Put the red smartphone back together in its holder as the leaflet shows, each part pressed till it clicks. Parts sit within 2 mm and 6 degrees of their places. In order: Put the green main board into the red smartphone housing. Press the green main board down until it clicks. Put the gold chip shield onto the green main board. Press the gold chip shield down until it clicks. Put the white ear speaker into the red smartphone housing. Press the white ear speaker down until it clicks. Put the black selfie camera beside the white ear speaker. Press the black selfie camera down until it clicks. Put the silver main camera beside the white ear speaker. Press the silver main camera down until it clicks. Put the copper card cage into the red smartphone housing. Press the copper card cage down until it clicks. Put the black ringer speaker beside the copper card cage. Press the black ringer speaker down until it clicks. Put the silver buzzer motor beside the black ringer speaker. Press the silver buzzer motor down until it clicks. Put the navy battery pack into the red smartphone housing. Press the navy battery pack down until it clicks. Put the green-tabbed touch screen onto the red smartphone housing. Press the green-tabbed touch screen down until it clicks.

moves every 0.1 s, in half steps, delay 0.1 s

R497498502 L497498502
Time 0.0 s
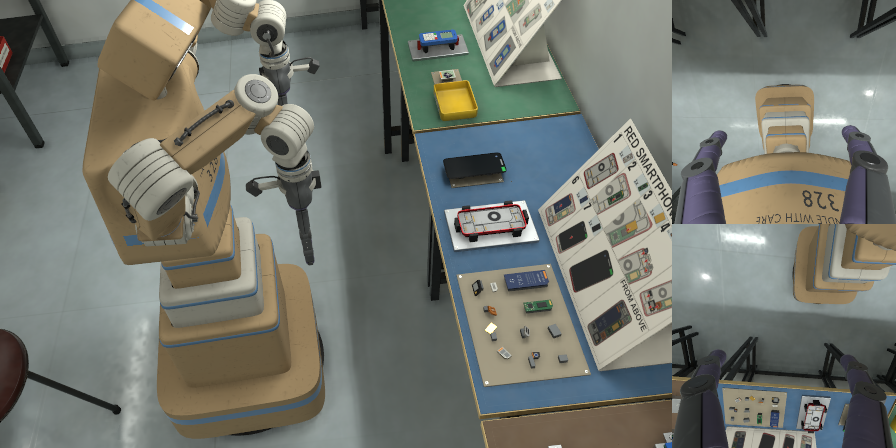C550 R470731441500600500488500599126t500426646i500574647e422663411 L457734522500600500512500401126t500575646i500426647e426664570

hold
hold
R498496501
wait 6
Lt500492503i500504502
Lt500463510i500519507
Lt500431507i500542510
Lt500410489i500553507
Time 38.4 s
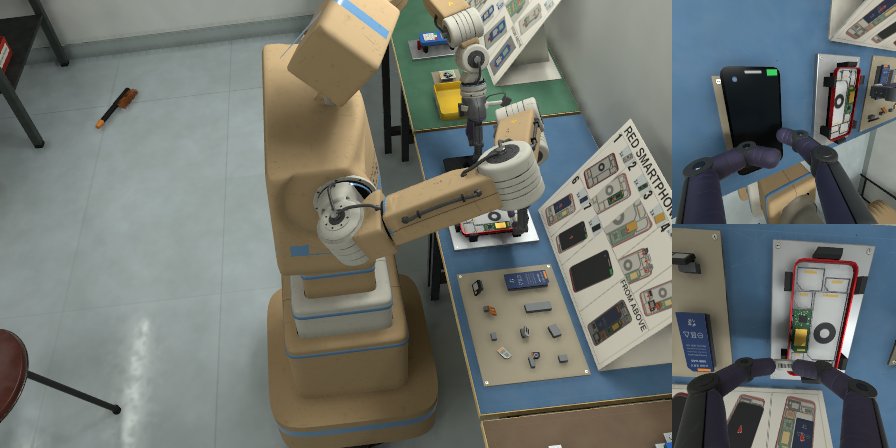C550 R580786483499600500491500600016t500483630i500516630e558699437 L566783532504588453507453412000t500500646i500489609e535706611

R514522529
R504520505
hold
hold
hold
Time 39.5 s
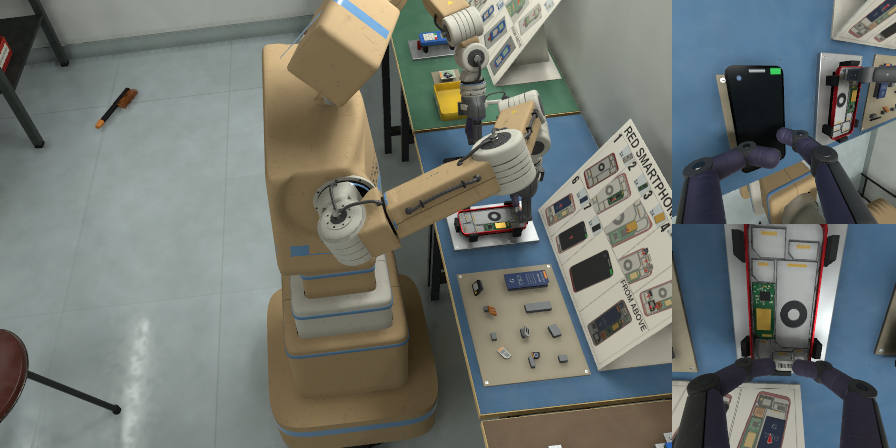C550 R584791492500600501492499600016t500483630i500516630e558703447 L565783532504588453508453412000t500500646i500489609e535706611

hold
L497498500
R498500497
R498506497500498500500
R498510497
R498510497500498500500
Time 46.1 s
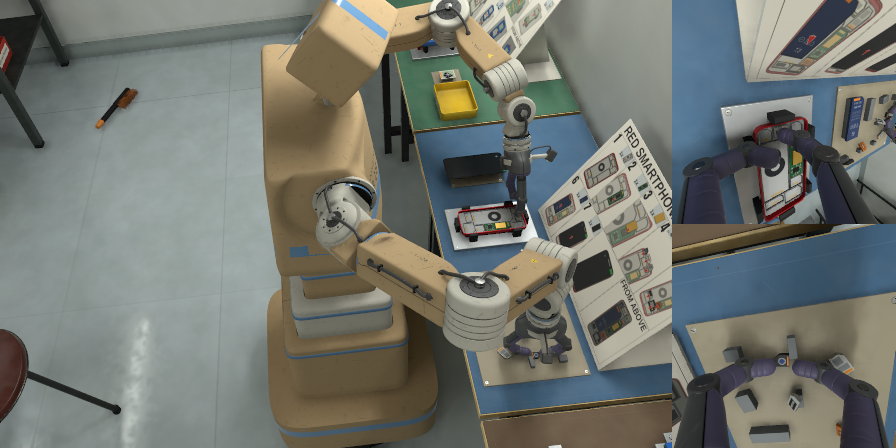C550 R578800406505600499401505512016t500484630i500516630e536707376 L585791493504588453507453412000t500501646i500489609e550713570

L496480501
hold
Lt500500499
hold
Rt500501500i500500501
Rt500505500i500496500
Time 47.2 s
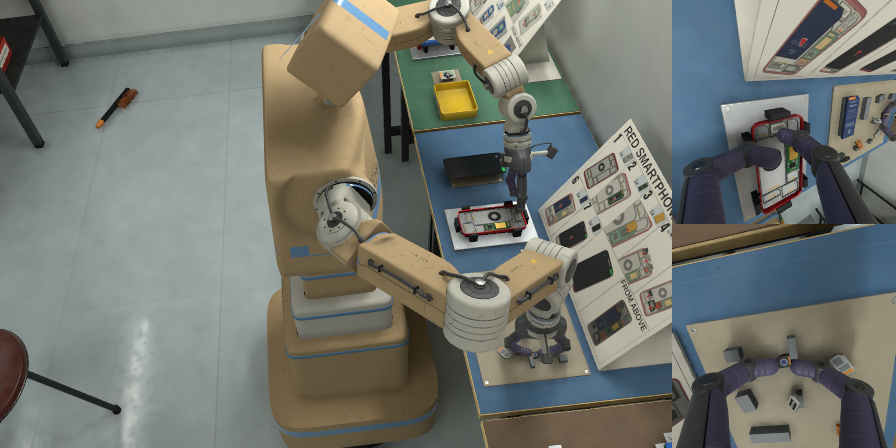C550 R578800406505600499401505512011t500486630i500514631e536707376 L584788493504588453507453412000t500500646i500489609e550711570

R498494501i500493496 L497488502
R498490501t500506497i500492496 L496474505
R498478501 L484468529
R497466502 L468476564
R496448511 L452484599
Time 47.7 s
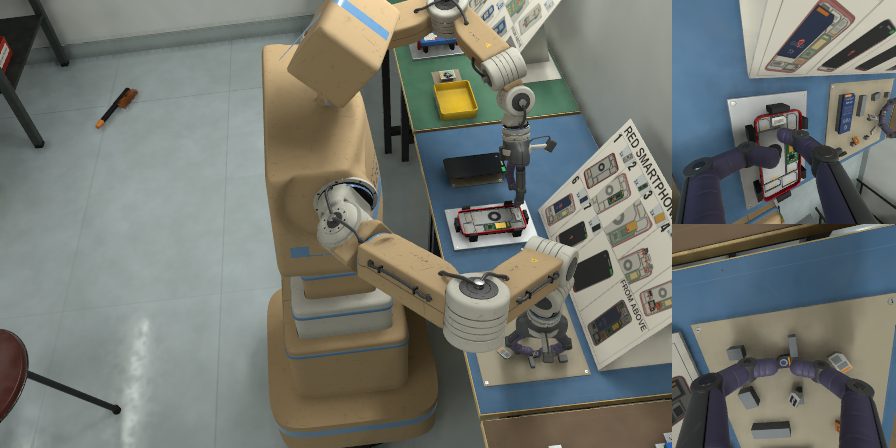C550 R578798405505600500401505512011t500486630i500514630e536707376 L583784496504588453507453412000t500500646i500489609e549709573

R498432524500498500500 L442494616
R500438547500496500500 L438496624e457488620
R502466573498496501500 L440498623
R504488599498494501500i500492496 L448500604
R504496619500492500500 L462500573
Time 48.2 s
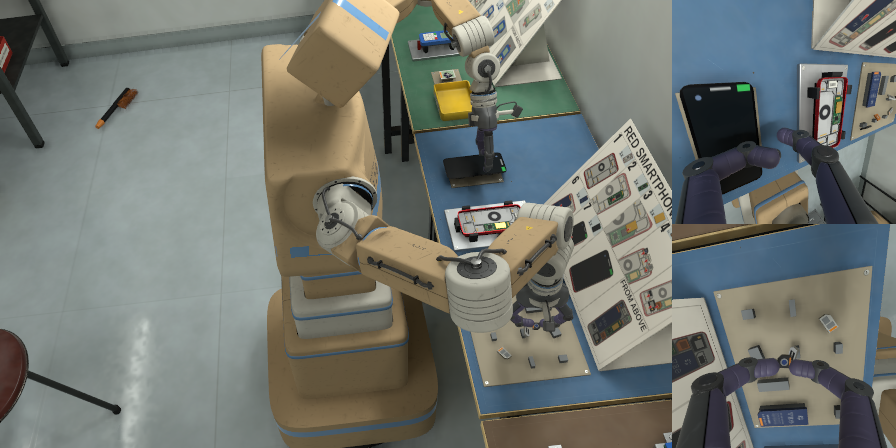C550 R579786416505600499401505510009t500487630i500513630e537700380 L569783525505588453507452412000t500500646i500489609e541705602

R506498631500492500500 L477500540
R506498631501492502500 L489498516
R505498634503492500500
R505498634502490499500e541494612
R503496635502490499500e533494620
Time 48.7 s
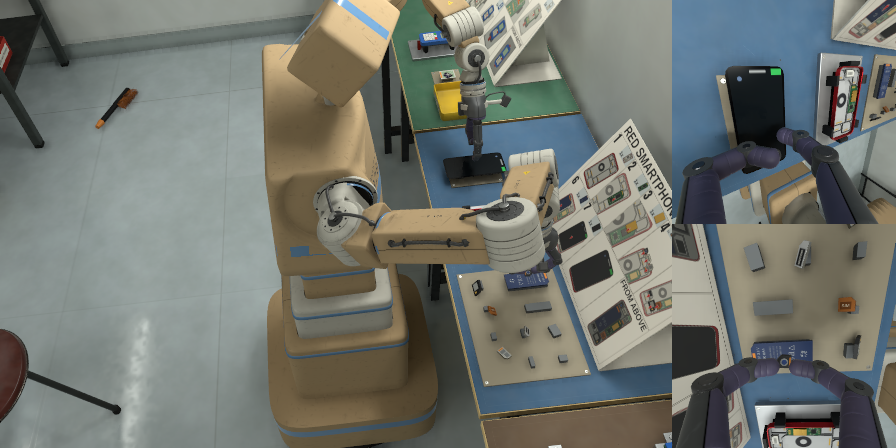C550 R581786449505600499400505503009t500487630i500513630e552698403 L566783533504588453507453412000t500500646i500489609e535706611

R503496635502492499500
R504496632502492499500
R504498629502492499500
R504498619502492499500
R503498600502494499500
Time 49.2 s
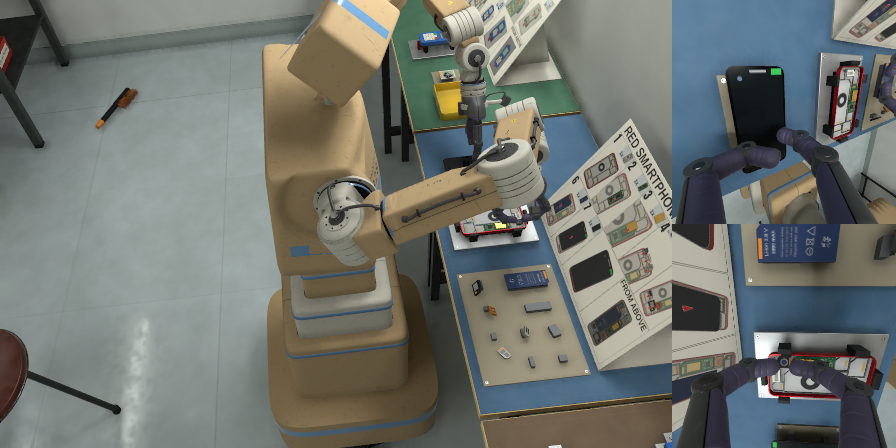C550 R583786484505600500400505495009t500487630i500513630e558698434 L566783533504588453507453412000t500500646i500489609e535706611

R502502573502496499500
R502508543502496499500
R501516522
R499520506
R499516498 L499498498
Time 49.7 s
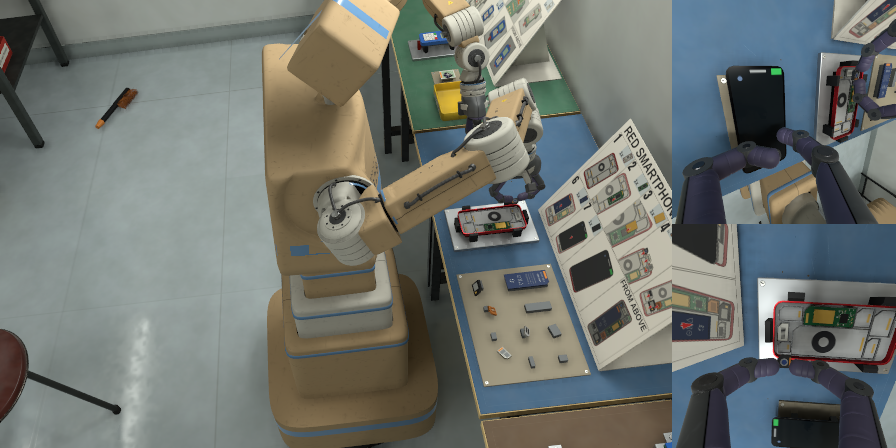C550 R584789498504600500400504492009t500487630i500513630e555702452 L566783533504588453507453412000t500500646i500489609e535706611

hold
R498500497
hold
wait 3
R497498492 L498496494
hold
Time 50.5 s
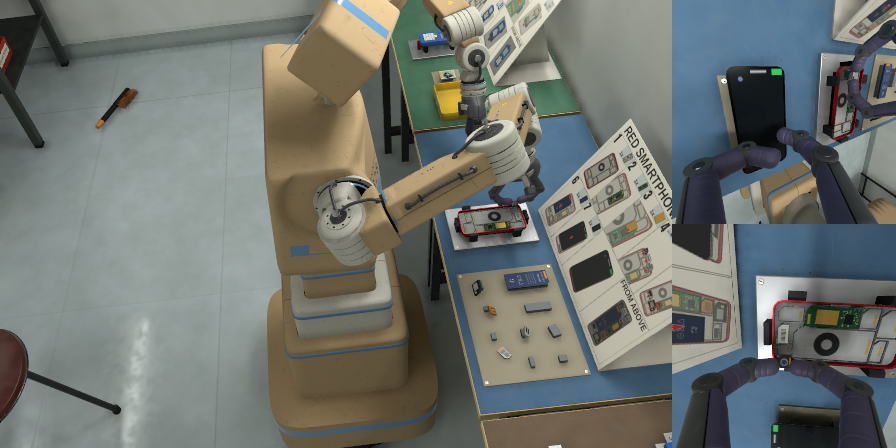C550 R584791498505600500400505492009t500487630i500513630e556703452 L566783533504588453507453412000t500500646i500489609e535706611

hold
L499498498
hold
hold
R499502496500506500500
R499510496500510500500
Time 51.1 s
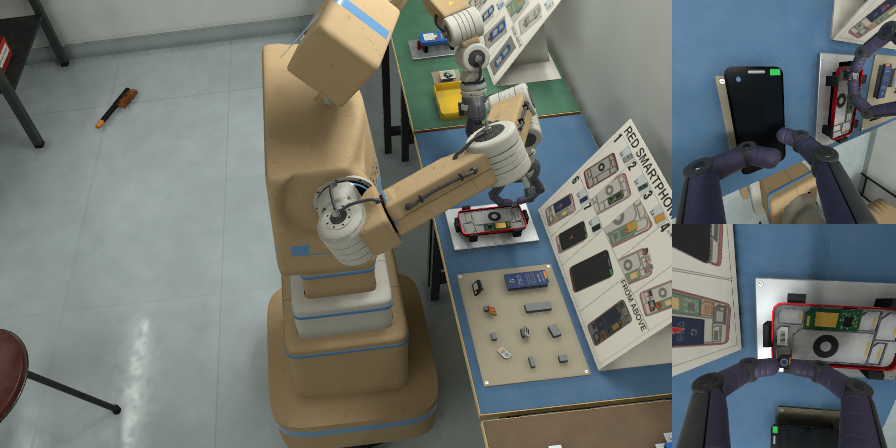C550 R584791498505600500400505492009t500487630i500513630e556703451 L566783532504588453507453412000t500500646i500489609e535706611

R500514497500510500500
R499512498
R499506498
R498502497
R498500497
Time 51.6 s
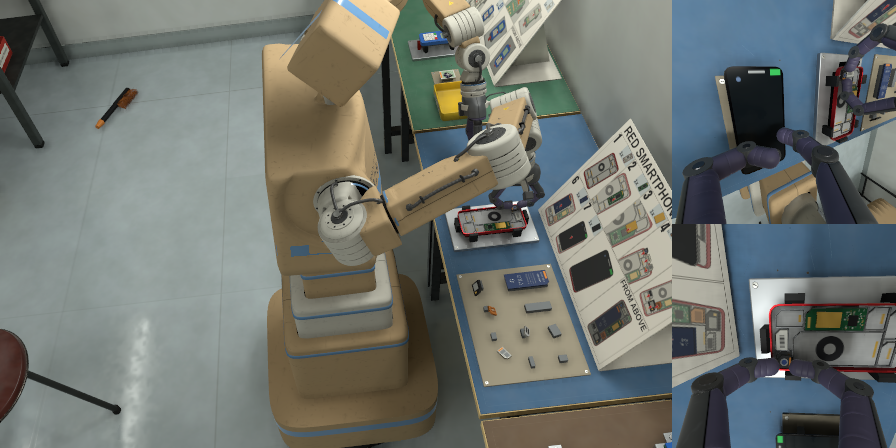C550 R584794497505600500400505497009t500487630i500513630e557705452 L566783532504588453507453412000t500500646i500489609e535706611

hold
hold
hold
Rt500503498i500496498
Rt500501500i500499500
Rt500498500i500502500
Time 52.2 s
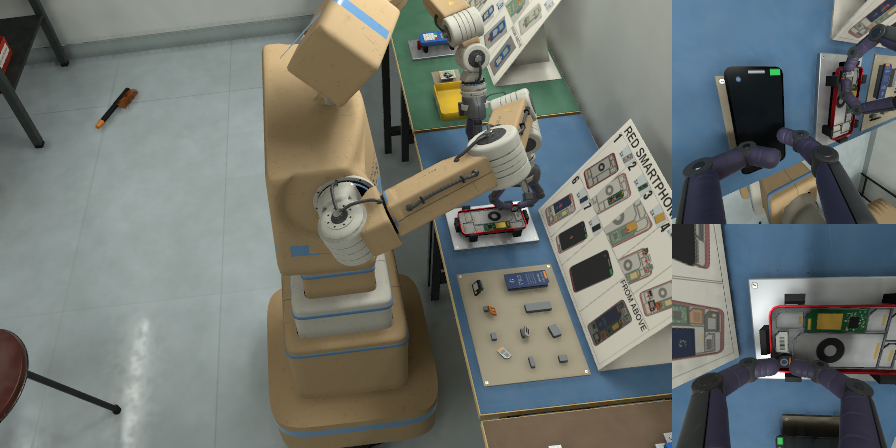C550 R584794497505600500400505497009t500487630i500513630e557706452 L566783532504588453507453412000t500500646i500489609e535706611

Rt500497500i500503500
Ri500502500
hold
hold
Ri500501500
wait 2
R498490497
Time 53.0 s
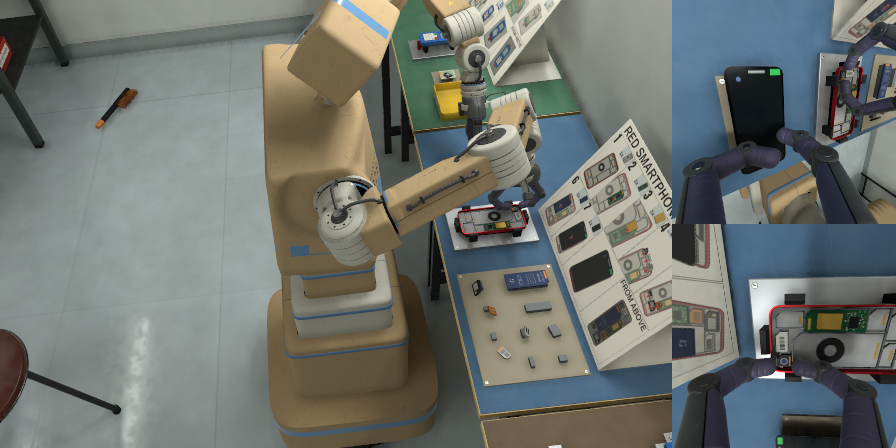C550 R584794497505600500400505497015t500484630i500516630e557706452 L566783532504588453507453412000t500500646i500489609e535706611

R498474497
R496462495
R495460494
R494468492
hold
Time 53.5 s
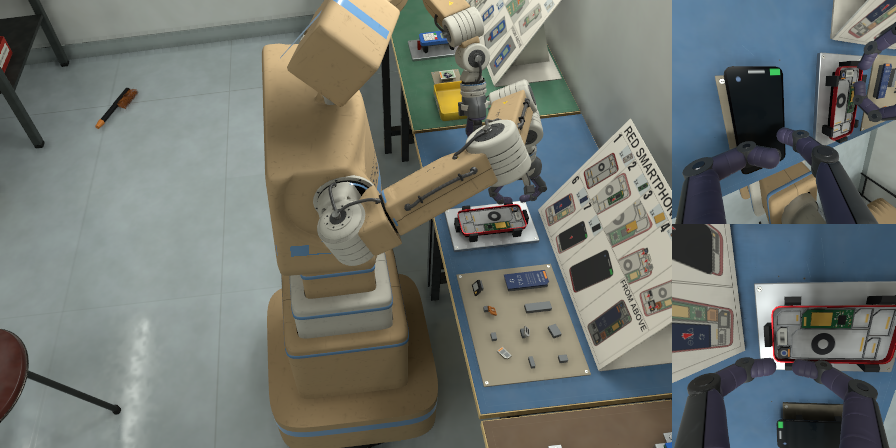C550 R584787497505600500400505497015t500484630i500516630e556702451 L566783532504588453507453412000t500500646i500489609e535706611

hold
hold
R491498474500500503500t500489500i500511500
R480498447t500481504i500522509
R470496417501500504500t500478512i500525515e512486416
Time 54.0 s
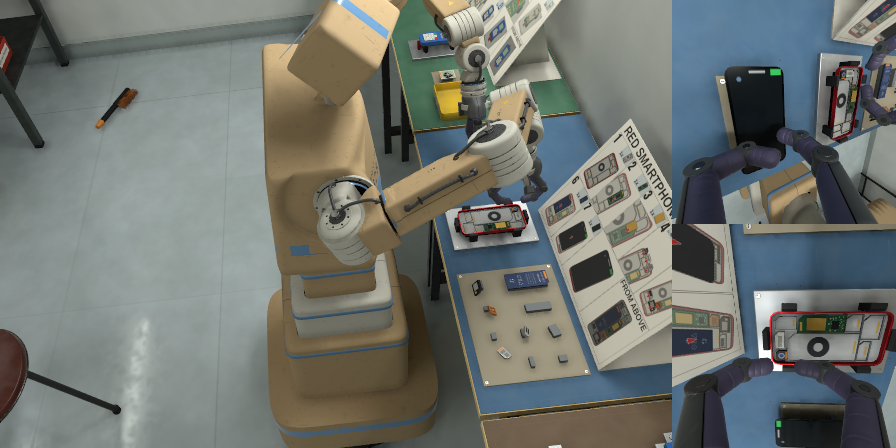C550 R583786493504600500400504497027t500478630i500521631e556700449 L566783533504588453507453412000t500500646i500489609e535706611

R463496398500498507500t500479515i500518512e509486398
R458498381499498508500i500513507e502490386
R456498375499498508500e492492383
R454498372498498511500e479484386
R454496372498496511500e468482391
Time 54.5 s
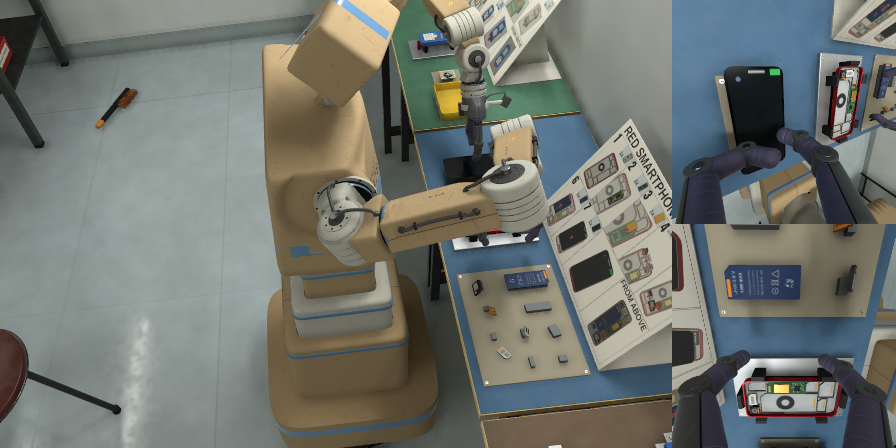C550 R573786466499600500400499496078t500453647i500548646e557697422 L566783532504588453507453412000t500500646i500489609e535706611

R454498375498496511500t500498499e462492393
R455498376499498508500 L499498498
R455498374499498508500t500499500 L506498485
R455496374497498510500 L515498466
R456498375497498510500 L530496437
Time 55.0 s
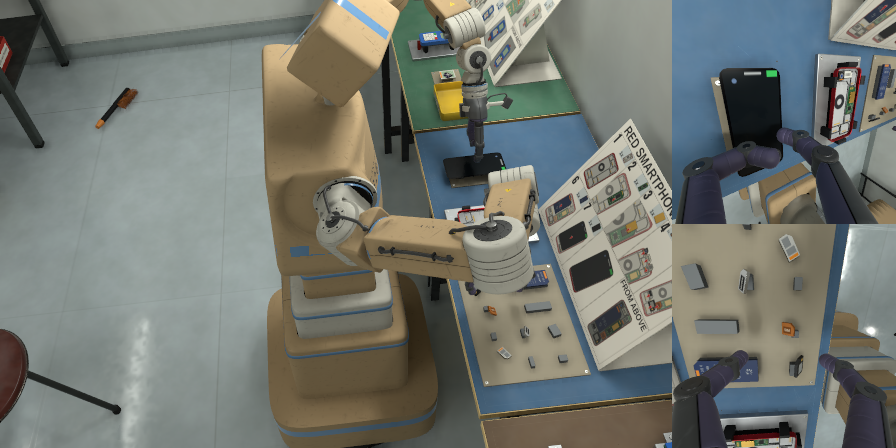C550 R562786434492600500401492494081t500451646i500548647e546696392 L567783530504588453507453412000t500500646i500489609e536706610

R457498380497498510500 L544496412
R462498396499496508500e439520436 L552498396
R469498416498498507500e450508457 L552498396
R478498444e469500478 L548504407
R486500468497500502500e485494494 L541512422
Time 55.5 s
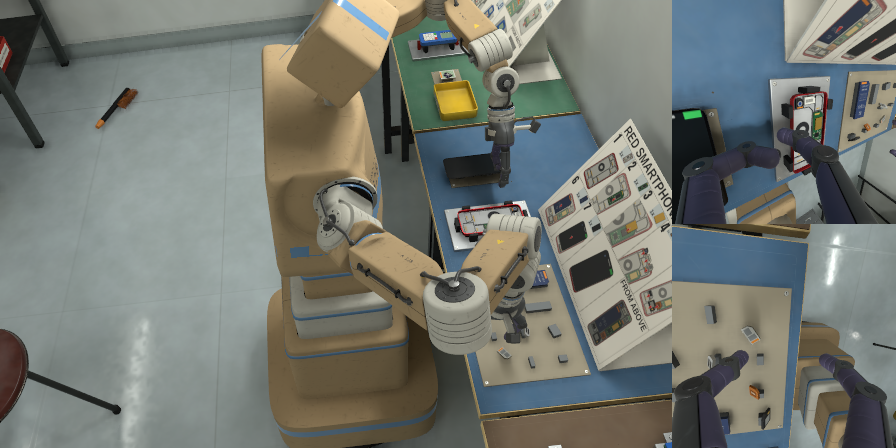C550 R552787408485599500401485492080t500451646i500548647e528701372 L579783507503588453507453412000t500500646i500489609e546706588

R493504488e498496501 L526518451
R498508497e505500504 L510520477
R498506501e508504504 L500512497
Re507504502
hold
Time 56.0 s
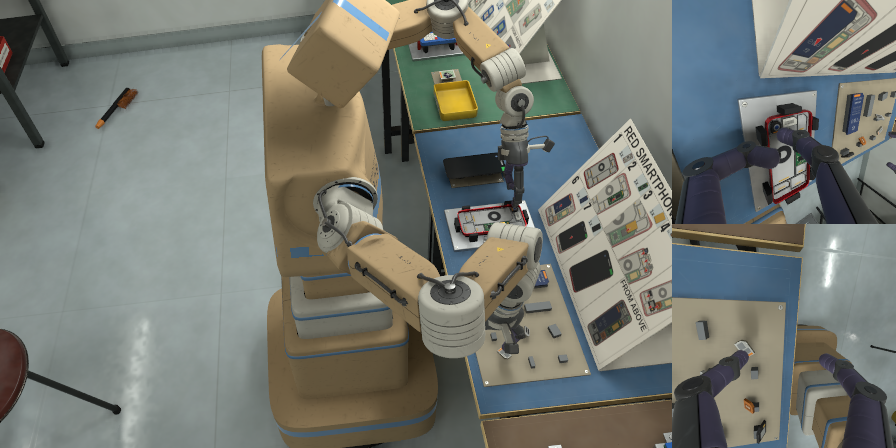C550 R551789405485599499402484492080t500451646i500548647e526701371 L583788498503588453507453412000t500500646i500489609e549710575

hold
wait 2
R498496504 L498498504
R498496507 L499498506
hold
R498496504
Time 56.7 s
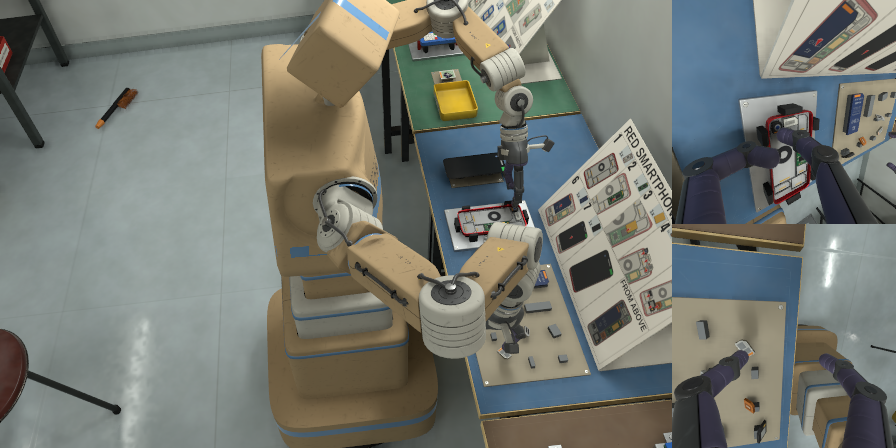C550 R551789405485599499402485492080t500451646i500548647e527701371 L584788498504588453507453412000t500500646i500489609e549710575

hold
hold
R498506501 L497506502
R497516502500498500500 L497514502
R496522501 L497518502
R497520500 L497514502
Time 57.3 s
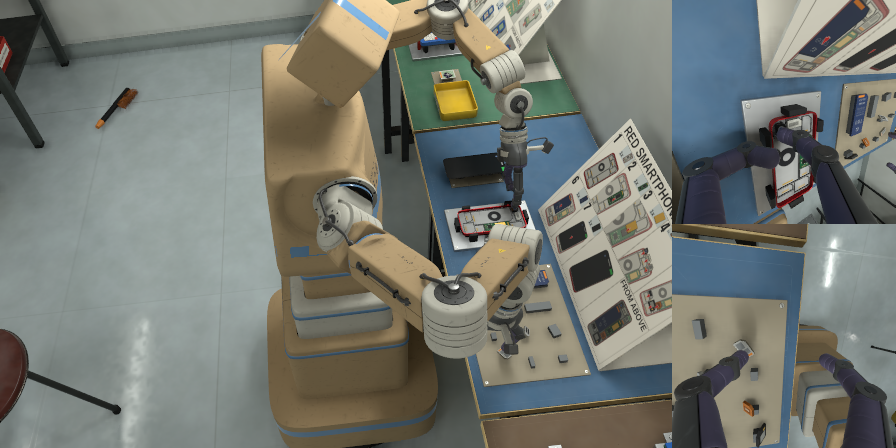C550 R551791406484599499402484491080t500451646i500548647e527702371 L584790498504588453507453412000t500500646i500489609e550711576

R498516501 L497514502
R498510501 L497518502
R493506500 L497518502
R487504500 L497514502t500499501
R483504500 L497504502
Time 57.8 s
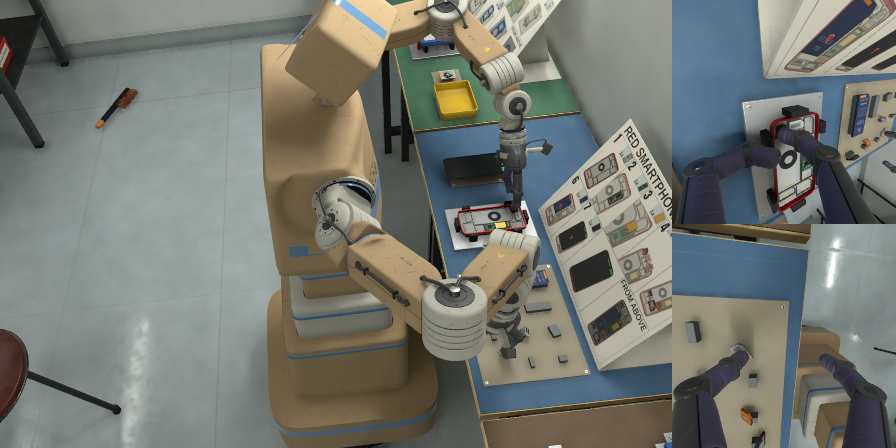C550 R551794406486599499401486491081t500451646i500548647e528704371 L583791498504588452507452413000t500501645i500489609e550712576

R483504500 L497494502
R480502500 L498486501t500498501
R480502500t500505501 L497480500
R483502500t500507501
Rt500507501 Lt500501499
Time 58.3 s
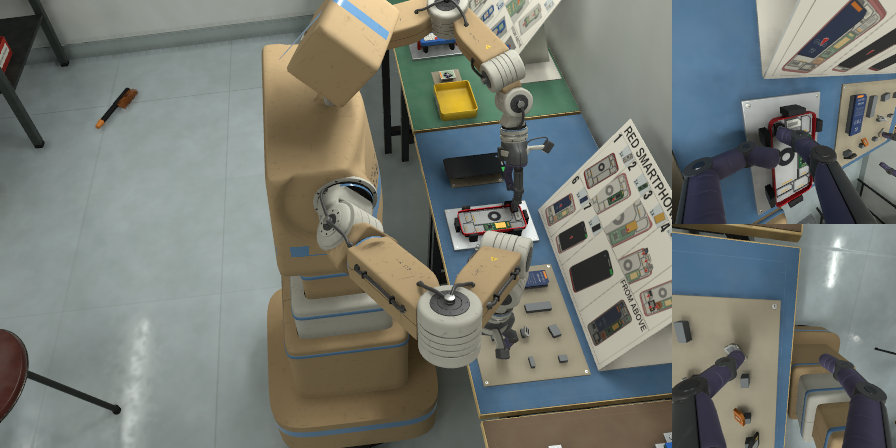C550 R548794406487599499401487491084t500447646i500548647e525705369 L584789498504588453507453412000t500499647i500489609e550711576

R493496500t500507501
R493488500t500507501
R496480501
R497474502t500500499 L497496502
R497480502t500497499
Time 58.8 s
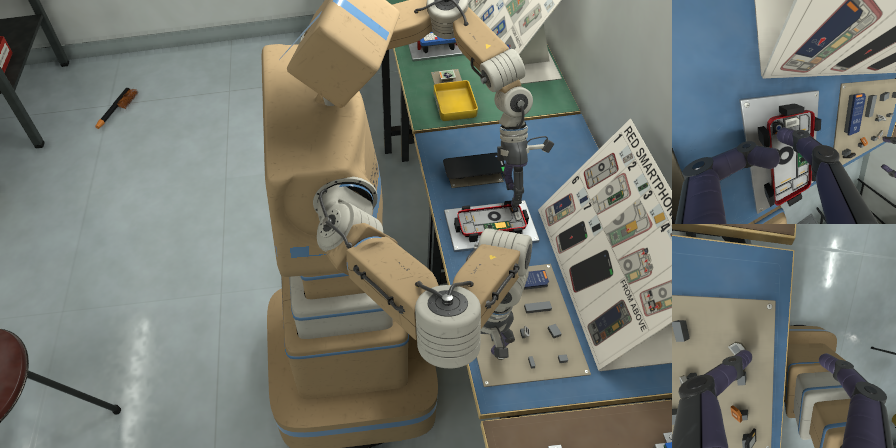C550 R547791405485599499402485491076t500455647i500548647e525704369 L583788498504588453507453412000t500500646i500489609e550711576

hold
Rt500498500
hold
R498496501t500505498i500494498
R498484501t500510492i500488490
R498474501t500511488i500487487 L497494502
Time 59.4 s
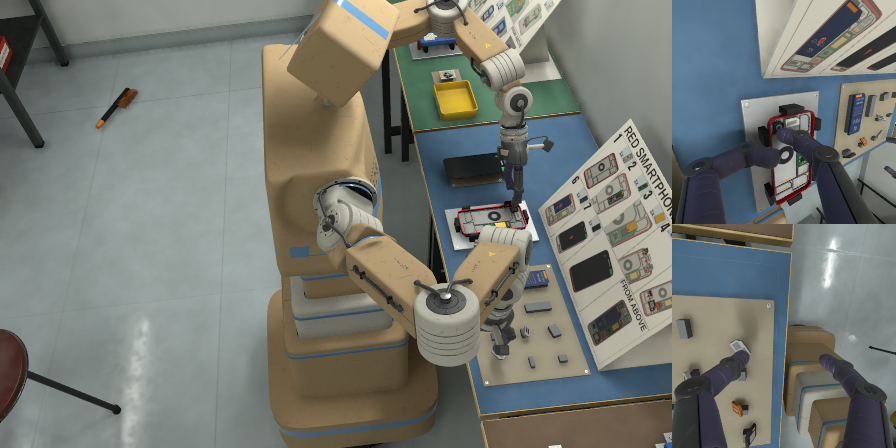C550 R547790405484599499402484491077t500454646i500547646e525703369 L583788498504588453507453412000t500500646i500489609e550710576

R498478504500502500500t500512487i500488487 L496482505
R502486503499510498500t500509492i500490493 L493470510
R514494502498538494500i500490497e497498500 L479472536
R525496504499570488500i500494499e491504494 L463480568
R535498506496596485500t500502499i500495499e494506495 L451490594
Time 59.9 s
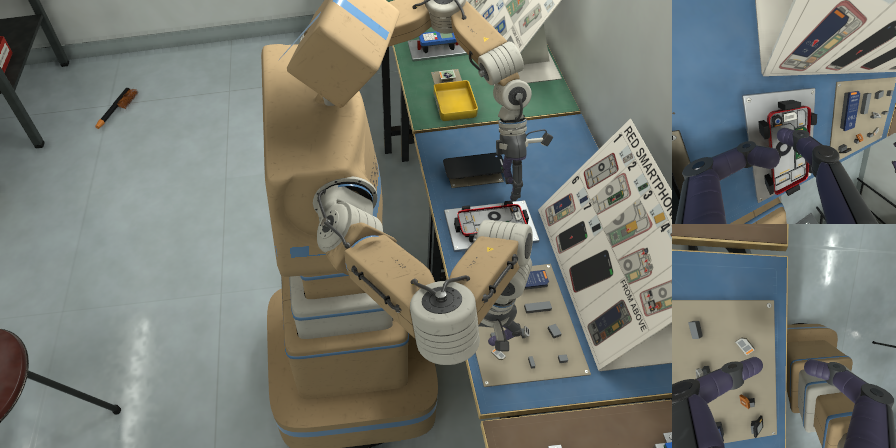C550 R549786405486599500401486502040t500471631i500527631e523702369 L582784501504588453507453412000t500500646i500489609e549708579

R540500507494606485500t500506499e506506501 L444494605500500500500
R539518506492602486500t500500499i500496499e519508508 L442498609
R532536506492586489500t500500499i500494498e527508512 L444500602
R518542504495554494500t500499500i500499500 L454500579
R507532502t500504500i500497499 L470500553
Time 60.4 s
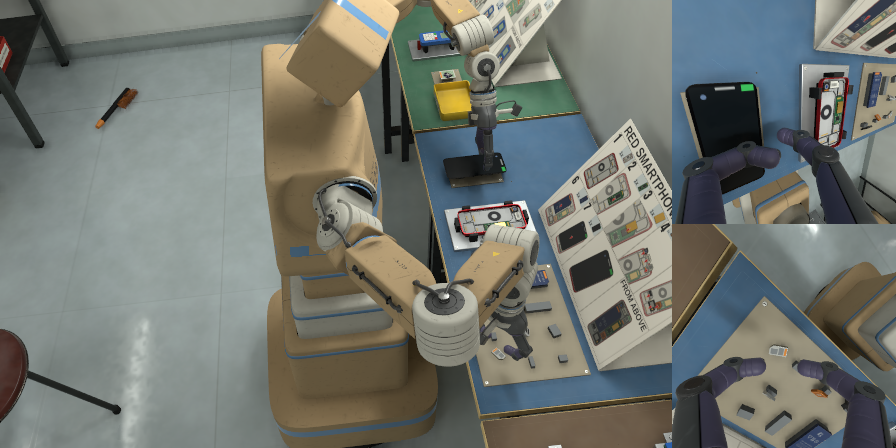C550 R558790407499600501434499575031t500473629i500520630e525704369 L569783526505588453507453412000t500500646i500489609e539706606

R500516500500504497500t500501501i500502501 L484498525
Rt500503500i500503501
Rt500502500i500503501
Rt500502500 L498498501
hold
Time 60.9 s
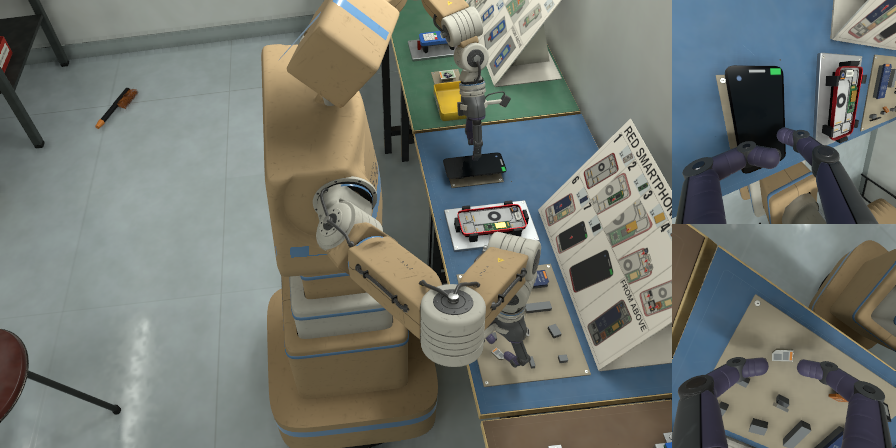C550 R560795407500600500442500581028t500477630i500521630e527706370 L566783533504588453507453412000t500500646i500489609e535707612

hold
R500506503
R500516503500498500500
R500520503
R498516501
R498510501
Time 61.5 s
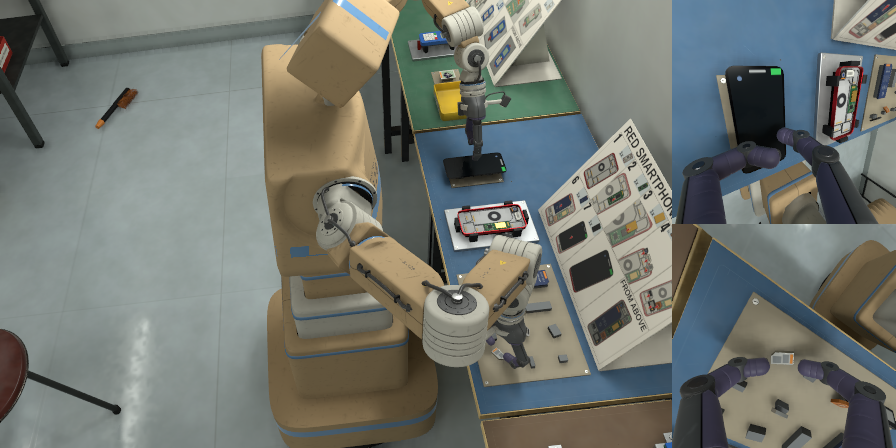C550 R560798407500600500441500581028t500477630i500522630e528707370 L566783533504588453507453412000t500500646i500489609e535707612

R498506501
hold
hold
hold
Rt500505500i500495500
hold
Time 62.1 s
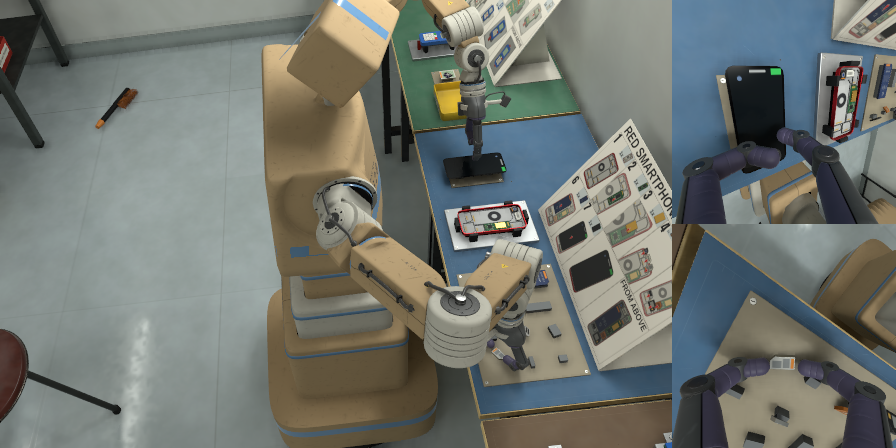C550 R560800407500600500441500581028t500477630i500522630e528708370 L566783533504588453507453412000t500500646i500489609e535707612

Ri500495500
Rt500498500i500499500
Rt500500499i500497498
Rt500502498i500495497
R498496501t500503499i500495498
R498490501i500494498
R498480501t500504499
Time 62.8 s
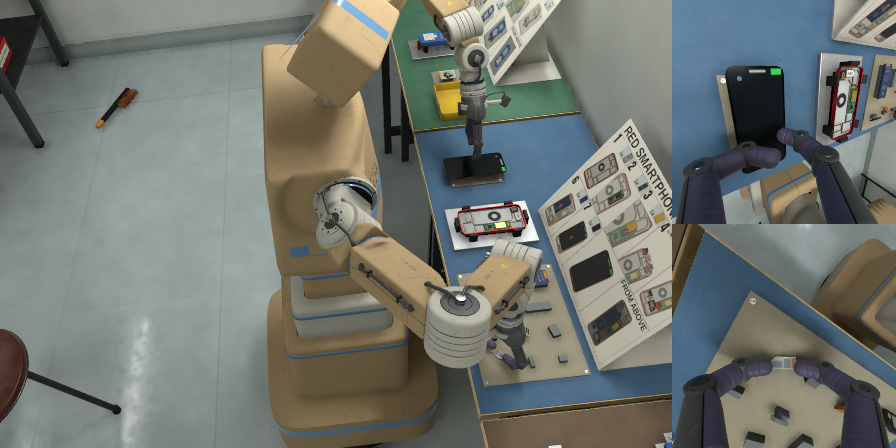C550 R560800407500600500441500581020t500480630i500517630e528708370 L566783533504588453507453412000t500500646i500489609e535707612

R498468501t500505498i500493497
R500450510500496500500t500506497i500492496
R502434523498492501500
R512438549498482501500
R520464577500472500500
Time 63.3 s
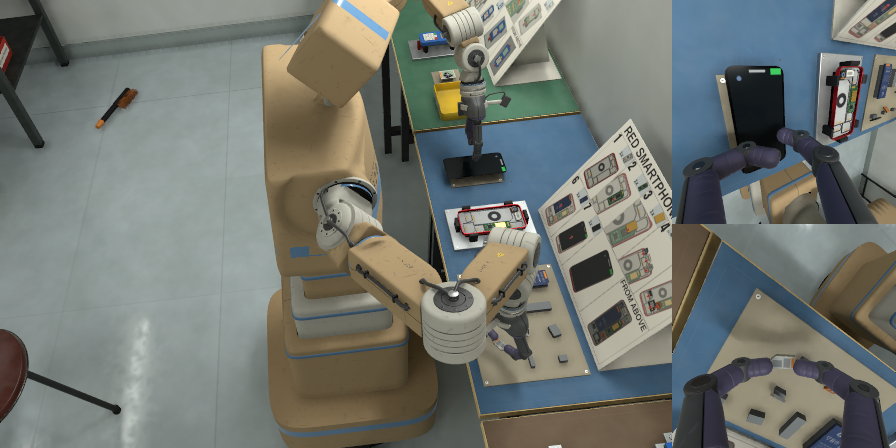C550 R561791409500600500439500579020t500481630i500517630e528704371 L566783533504588453507453412000t500500646i500489609e535707612

R527486602500464500500
R530494620501456502500
R532496626501454502500e576476608
R534498632502452499500e568480617
R533498630502452499500
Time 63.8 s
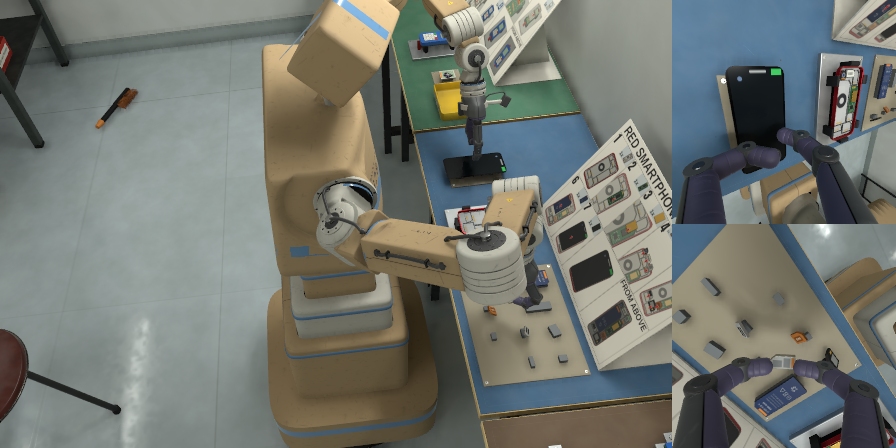C550 R568786434499600499417500556020t500481630i500517630e544695391 L566783533504588453507453412000t500500646i500489609e535707612

R533498628502454499500
R535496626502454499500
R534498629502452499500
R531498622503454498500
R529498608503460498500e503506610
